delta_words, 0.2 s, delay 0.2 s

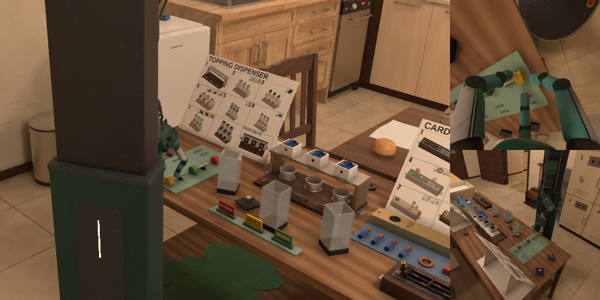R -135 828 1548, 7 99 8, -98 5 20, 39, tips 0 -33 153, 16 9 153, -28 16 152. Base. Camera 883, 2 43 90, 100 -6 0

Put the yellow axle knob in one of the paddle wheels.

R right 3 down 26 away 3 close 1t500500500i501500500m500500500 B500500500
